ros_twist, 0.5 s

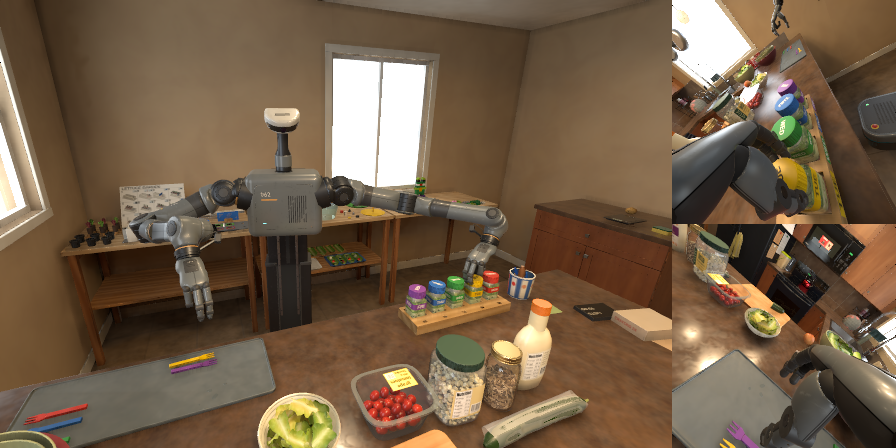R 519 -218 204, 1 1 -100, 94 35 1, 70, tips 17 3 124, 27 90 125, 6 90 125, -13 40 67. L 302 695 128, 1 0 -100, -59 80 -1, 47, tips 24 -14 124, 26 -75 125, 6 -80 125, -14 -43 56. Base. Camera 1322 38 701, -94 12 -32, 13 99 1

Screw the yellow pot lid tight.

right_twist: {linear: {x: 0.000, y: 0.002, z: 0.000}, angular: {x: 0.00, y: 0.00, z: 0.00}}
right_gripper: {position: 0.070}
right_thumb: {thumb_x: 0.000, thumb_y: 0.000, thumb_z: 0.000}
right_index: {index_x: 0.000, index_y: 0.000, index_z: 0.000}
right_middle: {middle_x: 0.000, middle_y: 0.000, middle_z: 0.000}
right_ring: {ring_x: 0.000, ring_y: 0.000, ring_z: 0.000}
left_twist: {linear: {x: 0.000, y: -0.011, z: 0.077}, angular: {x: 0.00, y: 0.00, z: 0.26}}
left_gripper: {position: 0.068}
left_thumb: {thumb_x: -0.009, thumb_y: 0.027, thumb_z: 0.000}
left_index: {index_x: 0.003, index_y: -0.030, index_z: 0.000}
left_middle: {middle_x: 0.000, middle_y: -0.023, middle_z: 0.001}
left_ring: {ring_x: 0.000, ring_y: 0.002, ring_z: 0.010}
cmd_vel: {linear: {x: 0.000, y: 0.000}, angular: {z: -0.003}}
